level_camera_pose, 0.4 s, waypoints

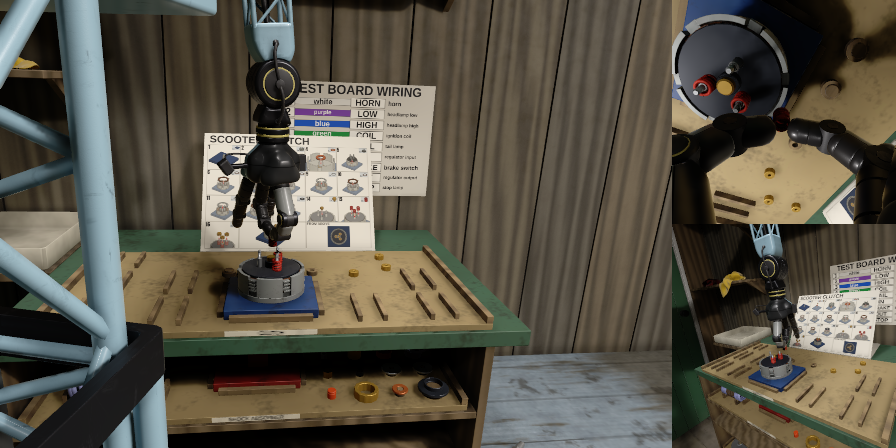R -109 287 897, 0 100 1, -51 -1 86, 9, tips 0 -19 158, 30 109 169, 0 13 160, -30 106 171. Camera 405, 1 28 96, 100 -4 0
R473572474500600501449499586009t500500500i500500500m500500500r500500500

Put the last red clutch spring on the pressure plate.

R470567460500600500483500599000t500504498i500497502m500495497r500494503
